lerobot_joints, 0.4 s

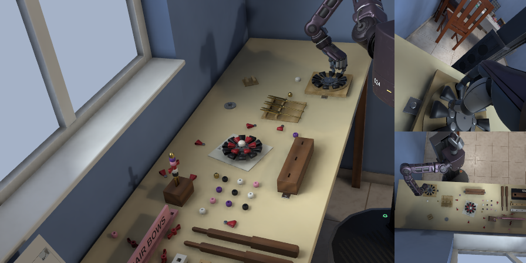R joints 43 127 -98 116 122 -71 -157, 30 -428 51, -1 2 -100, -58 81 2, 13, tips 12 21 105, 13 57 106, 5 37 62, -8 33 55, -18 33 50. Torso joints 627. Base. Camera 946 1152 1021, -16 -82 -55, -95 28 -13
{"j1.pos": 43.4, "j2.pos": 126.8, "j3.pos": -98.4, "j4.pos": 116.2, "j5.pos": 122.0, "j6.pos": -70.7, "j7.pos": -157.2, "grip.pos": 16, "thumb_x.pos": 12.5, "thumb_y.pos": 21.4, "thumb_z.pos": 104.6, "index_x.pos": 12.9, "index_y.pos": 56.8, "index_z.pos": 105.8, "middle_x.pos": 5.3, "middle_y.pos": 36.8, "middle_z.pos": 62.1, "ring_x.pos": -7.9, "ring_y.pos": 33.4, "ring_z.pos": 55.1, "little_x.pos": -17.7, "little_y.pos": 32.8, "little_z.pos": 49.7, "t1.pos": 627.0, "forward.pos": 0.0, "left.pos": 0.0, "turn_left.pos": 0.0}

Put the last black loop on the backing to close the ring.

{"j1.pos": 43.6, "j2.pos": 125.0, "j3.pos": -100.6, "j4.pos": 115.7, "j5.pos": 120.4, "j6.pos": -68.7, "j7.pos": -157.9, "grip.pos": 16, "thumb_x.pos": 12.5, "thumb_y.pos": 21.4, "thumb_z.pos": 104.6, "index_x.pos": 12.8, "index_y.pos": 57.0, "index_z.pos": 105.7, "middle_x.pos": 5.3, "middle_y.pos": 36.8, "middle_z.pos": 62.1, "ring_x.pos": -7.9, "ring_y.pos": 33.4, "ring_z.pos": 55.2, "little_x.pos": -17.5, "little_y.pos": 32.8, "little_z.pos": 49.8, "t1.pos": 627.0, "forward.pos": -0.2, "left.pos": 0.0, "turn_left.pos": 0.0}
